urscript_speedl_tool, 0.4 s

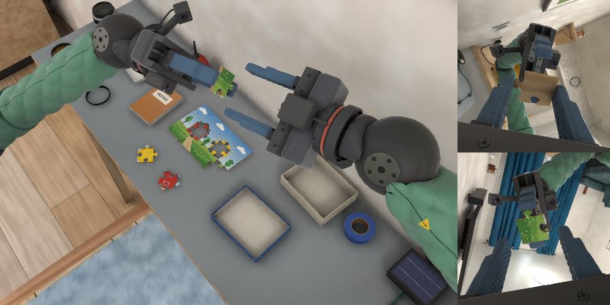R -2 458 388, -78 16 60, -46 50 -73, 54. L -39 470 420, 78 -17 -60, -43 -85 -31, 44. Base. Camera 830, -4 84 54, 100 5 0

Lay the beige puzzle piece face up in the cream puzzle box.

speedl(in_tool([0.000, 0.002, 0.005, 0.00, 0.00, 0.00]), a=5) # right
rq_move(130) # right
speedl(in_tool([0.000, 0.000, 0.000, 0.00, 0.00, 0.00]), a=5) # left
rq_move(165) # left
set_base([0.000, 0.000, 0.000])
